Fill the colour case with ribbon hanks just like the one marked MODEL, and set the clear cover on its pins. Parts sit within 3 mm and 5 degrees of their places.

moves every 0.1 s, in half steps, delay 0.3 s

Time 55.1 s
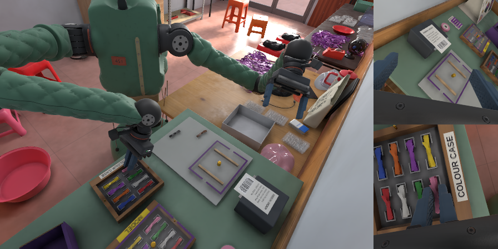C547 R457655339467589467429500571011e355565348 L582607365471553420405476518110e616669493

R498508502
R498508502
R498510502
R498510500
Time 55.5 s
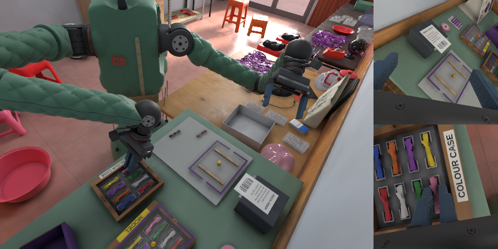C547 R457656339467589467429500571011e356566348 L582607365471553420405476518110e616669493

hold
R498500502500500500510
R498498502500500500507
hold
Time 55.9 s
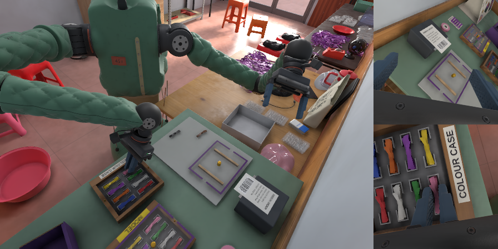C547 R457659339467589467429500571011e356567347 L582607365471553420405476518110e616669493

hold
hold
hold
R498478502
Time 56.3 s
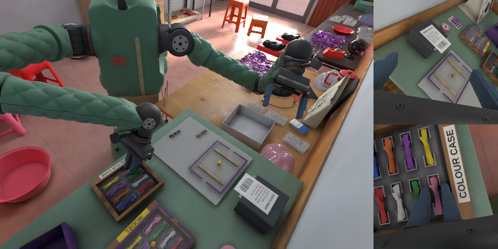C547 R457659340467589467429500571018e356568347 L582607365471553420405476518110e616669493

R506458503500498500500
R541448504500486500500
R582448507500472500514e569476501
R610458507498460500500e589480500
R618472510498452500500e591496498
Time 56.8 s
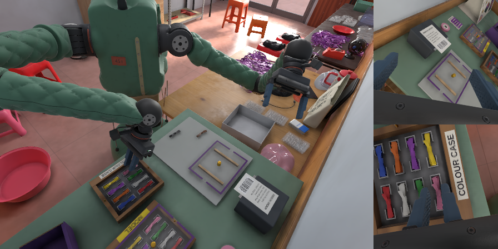C547 R459654340468589467428500569018e356566348 L581607365471553420405476518110e616669493

R620484510498448500500e586506496
R622488509498446498500e587510498
R625492511500444498500e587516500
R623496513498444498500e583522501
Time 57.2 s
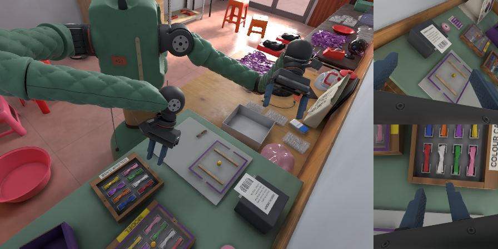C547 R480647341477588459412499547032e372561348 L582607365471553420405476518110e616669493

R629500513498444498500e587526502
R627502513498446498500
R613506513498454498500
R598512511500462498500
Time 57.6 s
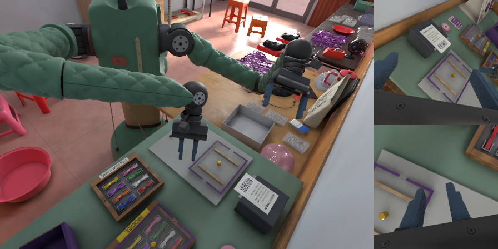C547 R507645343496588453400499508032e390562349 L582607365471553420405476518110e616669493

R568514507500478498500
R539512505
R515506504
hold
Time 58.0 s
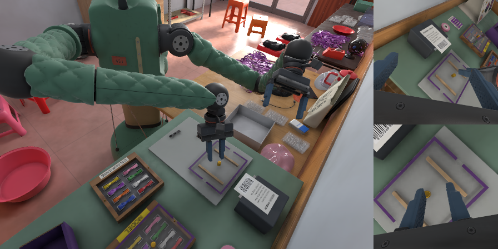C547 R535648345513588454404499472032e405567350 L582607365471553420405476518110e616668493

R496498501
hold
R498498502
hold
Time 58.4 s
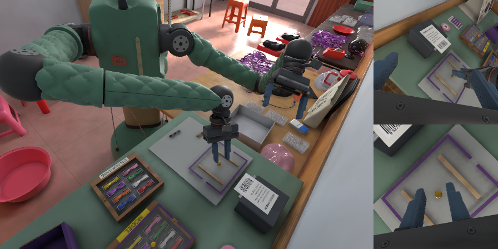C547 R538649346514587454404500471032e409570350 L582607365471553420405476518110e616668493

R498506502
R498522502
R498530502e514522498
R498528500e514520498
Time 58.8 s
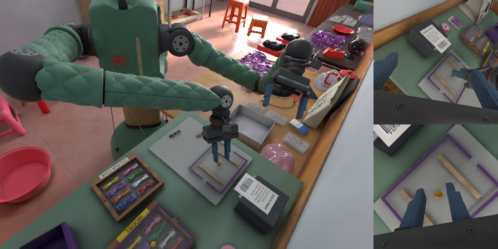C547 R538650346514587454404500471032e409570350 L582607365471553420405476518110e616669493

R498518502e512518498
R498508502
hold
hold
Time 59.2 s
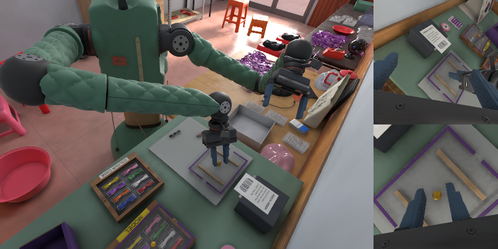C547 R538656346514587454404500471032e410572350 L582607365471553420405476518110e616669493

R498498502500500500468
hold
hold
hold
hold
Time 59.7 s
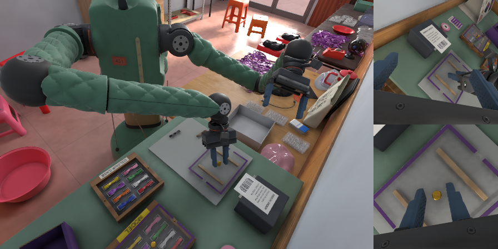C547 R538657346514587454404500471032e411573350 L582607365471553420405476518110e616669493

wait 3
R496476501
R490456499
R454448490
R412452478
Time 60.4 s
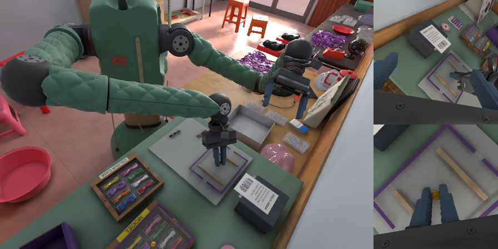C547 R538657346514587454404500471013e411573350 L582607365471553420405476518110e616669493

R387464469500502500500e397480486
R377478469500504500500e391486489
R374486467500504500500e388494491
R379492468e390500495
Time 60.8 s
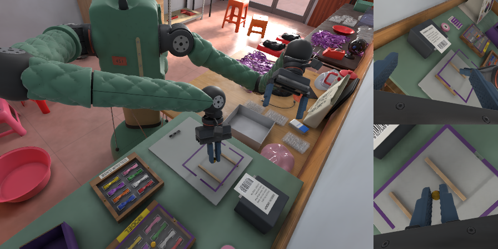C547 R529648343514587453404500471013e400568348 L582607365471553420405476518110e616668493

R379498468500504502500e391504499
R377500469e389508503
R379504468500504500500e390510509
R381506470500504500500e391514513
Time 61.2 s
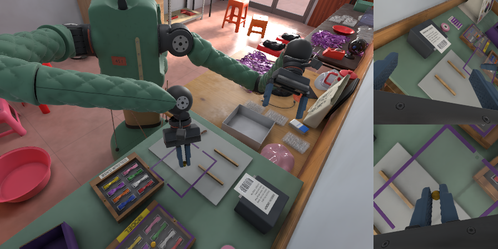C547 R506645337514587453404500472013e373564347 L581607365471553420405476518110e616669493

R383512470e395520516
R397516474500502500500e411522516
R431518483
R460516491
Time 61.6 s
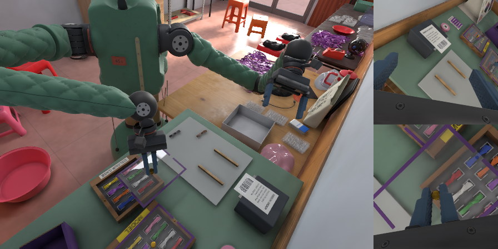C547 R479646330513587453403500475013e347566349 L582607365471553420405476518110e615669493

R486510498
R494502501
hold
hold
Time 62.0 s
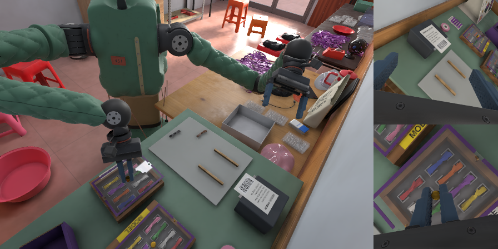C547 R460650325512587453403500476013e332569352 L582607365471553420405476518110e615669493

hold
R498500502
R498506502500502500500
R498508502
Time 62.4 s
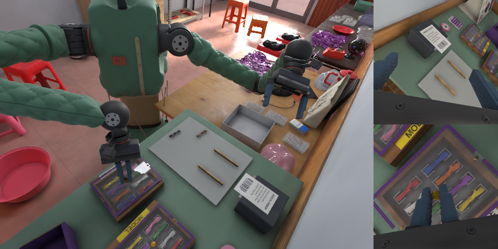C547 R459651324512587453403500476013e331570353 L582607365471553420405476518110e615669493

R498508500
R496508501
R496508503
R498504502
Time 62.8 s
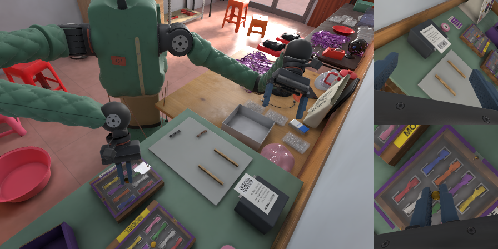C547 R459653325511587453403500477013e331570352 L582607365471553420405476518110e615669493

hold
hold
R498496502500500500517
hold
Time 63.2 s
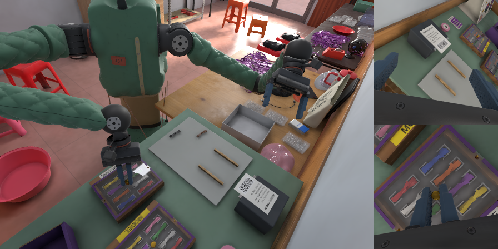C547 R459655324511587453403500477013e331572352 L582607365471553420405476518110e615669493

hold
hold
hold
R498488500
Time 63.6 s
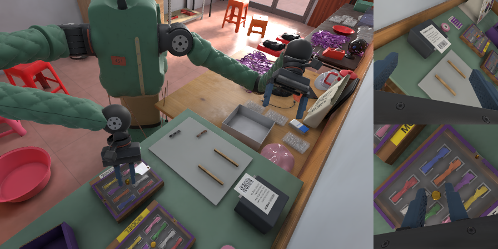C547 R459655325511587453403500477030e332572352 L582607365471553420405476518110e615669493

R498470500e505486503
R496442513e499470510
R492416529500500500530e492458517
R486412546e487456520
R484428559e487460520
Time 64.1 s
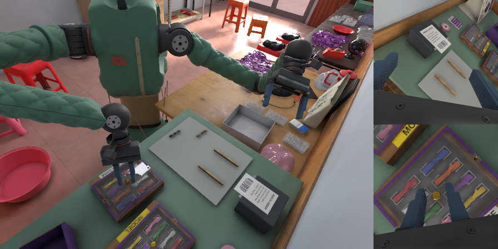C547 R459652324511587453403500477030e331570352 L582607365471553420405476518110e615669493

R485450555
R489468540
R493484521
hold
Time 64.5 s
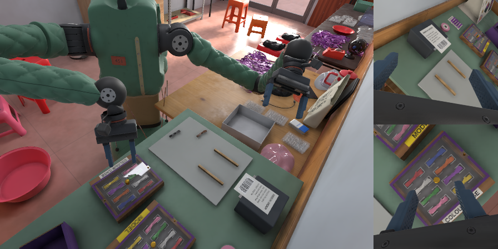C547 R457635334511587452403500477060e327560358 L582607366471553420405476518110e615669493

hold
hold
hold
hold
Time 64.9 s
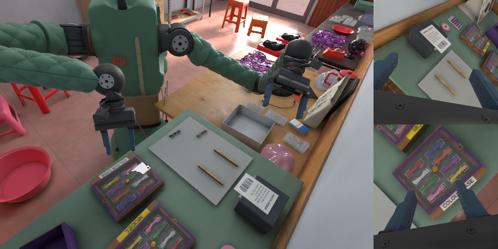C547 R456631339511587453403500477060e326557359 L582607365471553420405476518110e615669493

hold
hold
hold
hold
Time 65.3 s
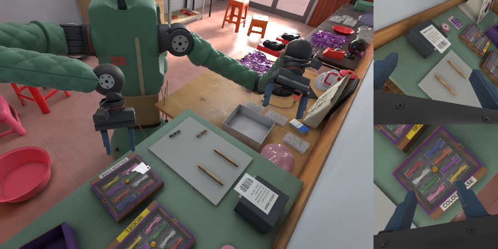C547 R456631339511587453403500477060e326557359 L582607365471553420405476518110e615669493

hold
hold
hold
hold
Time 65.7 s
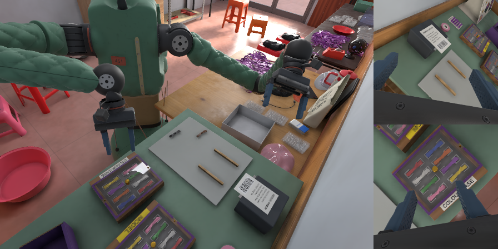C547 R456631339511587453403500477060e326557359 L582607365471553420405476518110e615669493

done
